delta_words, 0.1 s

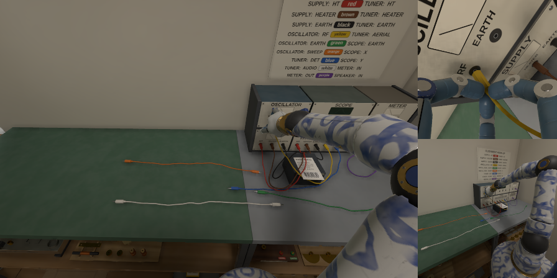R 254 437 634, 2 57 82, -1 82 -57, 5, tips 0 -12 131, 8 5 132, -8 4 132. Base. Head 1 39. Camera 620, 0 63 78, 100 0 0

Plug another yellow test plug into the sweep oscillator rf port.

R right 1 down 1 away 7 tipaway 0 close 5t500508495i487492490m512494490 B500500500 E500500
